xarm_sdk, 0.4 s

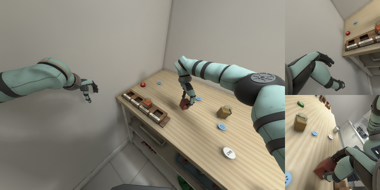R 546 -214 99, 1 0 -100, -95 -32 0, 38, tips 13 13 104, 17 63 105, 3 64 105. L 486 276 177, 0 0 -100, -100 0 0, 57, tips 13 -5 105, 18 -74 106, 3 -74 105. Base. Camera 159 7 495, 73 5 -68, 6 -100 -1
right.set_servo_cartesian([545.8, -214.1, 98.9, -179.8, -0.4, -71.4])
right.set_gripper_position(398)
right.move_thumb(13.1, 13.1, 104.5)
right.move_index(17.0, 63.4, 105.0)
right.move_middle(2.8, 63.6, 105.3)
left.set_servo_cartesian([485.6, 276.2, 177.2, -180.0, 0.1, -89.9])
left.set_gripper_position(599)
left.move_thumb(12.9, -4.6, 104.6)
left.move_index(17.6, -73.8, 105.5)
left.move_middle(3.4, -74.2, 105.3)
base.move(0.0, 0.0, 0.0)

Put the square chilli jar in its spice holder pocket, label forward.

right.set_servo_cartesian([516.4, -139.5, 112.0, -180.1, -0.1, -102.8])
right.set_gripper_position(245)
right.move_thumb(15.9, 47.2, 93.4)
right.move_index(16.8, 42.4, 99.1)
right.move_middle(3.4, 51.9, 102.0)
left.set_servo_cartesian([485.4, 276.0, 177.6, -180.0, 0.1, -89.9])
left.set_gripper_position(597)
left.move_thumb(13.0, -4.7, 104.6)
left.move_index(17.6, -74.2, 105.5)
left.move_middle(3.4, -74.8, 105.3)
